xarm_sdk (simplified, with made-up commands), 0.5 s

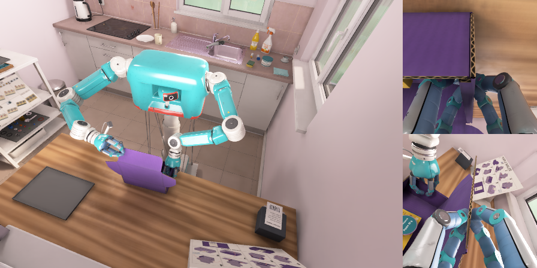R 495 -84 1113, 17 95 -25, 98 -19 -4, 0, tips 0 -7 123, 8 0 122, 0 7 122, -8 0 123. L 448 122 910, 43 -4 -90, -59 75 -31, 10, tips 0 10 122, 13 0 122, 0 -13 122, -11 0 122. Base. Camera 991 290 1840, -69 -5 -72, -17 98 10
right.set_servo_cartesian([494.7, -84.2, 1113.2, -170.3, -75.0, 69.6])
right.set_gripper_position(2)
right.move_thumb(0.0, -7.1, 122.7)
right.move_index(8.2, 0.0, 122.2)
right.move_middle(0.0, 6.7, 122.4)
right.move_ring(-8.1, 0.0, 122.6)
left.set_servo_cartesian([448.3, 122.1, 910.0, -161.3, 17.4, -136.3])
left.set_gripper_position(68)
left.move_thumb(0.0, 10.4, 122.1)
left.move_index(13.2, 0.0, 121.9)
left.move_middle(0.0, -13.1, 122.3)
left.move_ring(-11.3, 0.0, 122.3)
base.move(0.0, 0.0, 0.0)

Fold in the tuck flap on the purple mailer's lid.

right.set_servo_cartesian([476.8, -83.0, 1091.1, -243.3, -54.8, 144.9])
right.set_gripper_position(0)
right.move_thumb(0.0, 15.7, 105.6)
right.move_index(-21.2, 0.0, 98.0)
right.move_middle(-0.5, -23.5, 96.7)
right.move_ring(22.6, 0.0, 96.0)
left.set_servo_cartesian([447.1, 122.9, 900.7, -162.0, 17.1, -136.5])
left.set_gripper_position(0)
left.move_thumb(0.0, -11.3, 107.2)
left.move_index(-16.7, 0.0, 99.9)
left.move_middle(0.0, 17.9, 99.3)
left.move_ring(18.6, 0.0, 98.4)
base.move(0.1, 0.0, 0.0)
